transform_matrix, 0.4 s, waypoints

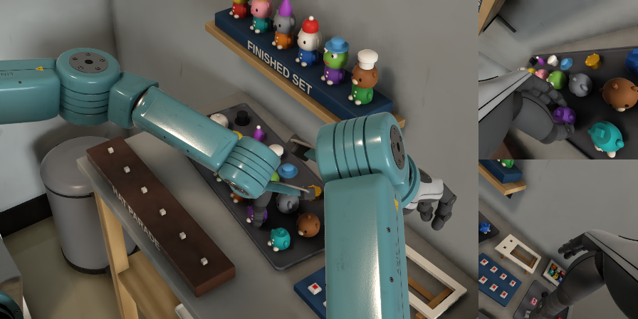R 570 -274 250, 0 0 -100, 100 0 0, 96, tips 15 -12 123, 21 106 124, 4 106 125. L 587 27 29, 0 0 -100, -58 -82 0, 26, tips 16 -26 124, 24 -67 125, 6 -67 125. Base. Camera 120 -591 832, 43 61 -66, 82 -57 0
right matrix: 0.000 1.000 0.000 0.570 1.000 0.000 0.000 -0.274 0.000 0.000 -1.000 0.250; gripper: 0.096; thumb: 0.015 -0.012 0.123; index: 0.021 0.106 0.124; middle: 0.004 0.106 0.125
left matrix: 0.815 -0.579 0.002 0.587 -0.579 -0.815 -0.002 0.027 0.003 0.000 -1.000 0.029; gripper: 0.026; thumb: 0.016 -0.026 0.124; index: 0.024 -0.067 0.125; middle: 0.006 -0.067 0.125
base: 0.000 0.000 0.000

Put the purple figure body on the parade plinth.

left matrix: 0.708 -0.706 -0.002 0.525 -0.706 -0.708 -0.005 0.035 0.002 0.005 -1.000 0.066; gripper: 0.012; thumb: 0.016 -0.038 0.121; index: 0.023 -0.059 0.123; middle: 0.006 -0.060 0.123
